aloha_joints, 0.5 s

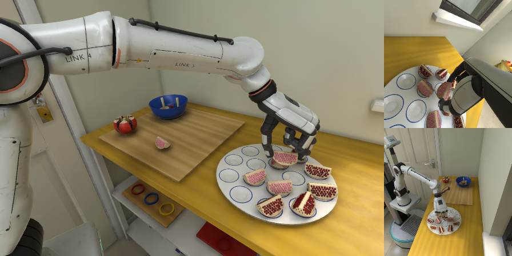R joints 1 18 87 -47 60 41, 718 -88 96, -2 1 -100, 72 -70 -2, 37, tips 21 27 176, 21 107 178, 9 63 89, -15 61 80, -31 59 72. Torso joints 333. Base. Camera 282 -365 452, 41 77 -48, 86 -51 -9
[0.024, 0.307, 1.527, -0.820, 1.048, 0.718, 0.27, 0.021, 0.027, 0.176, 0.021, 0.107, 0.178, 0.009, 0.063, 0.089, -0.015, 0.061, 0.080, -0.031, 0.059, 0.072, 0.333, 0.000, 0.000, 0.000]

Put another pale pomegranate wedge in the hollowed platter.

[0.065, 0.390, 1.543, -0.830, 0.922, 0.801, 0.16, 0.021, 0.033, 0.176, 0.022, 0.100, 0.177, 0.009, 0.063, 0.089, -0.015, 0.061, 0.079, -0.030, 0.058, 0.073, 0.333, 0.000, 0.000, 0.000]
